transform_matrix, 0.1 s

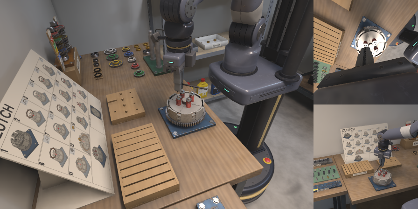R 441 185 1024, 0 1 -100, -71 -71 -1, 4. Base. Camera 635 631 1344, -20 -75 -63, -95 31 -8
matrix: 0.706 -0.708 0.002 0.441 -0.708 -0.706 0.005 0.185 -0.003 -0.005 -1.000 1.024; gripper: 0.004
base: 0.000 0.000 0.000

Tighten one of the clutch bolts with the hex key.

matrix: 0.965 -0.261 0.002 0.442 -0.261 -0.965 0.002 0.185 0.001 -0.003 -1.000 1.023; gripper: 0.000
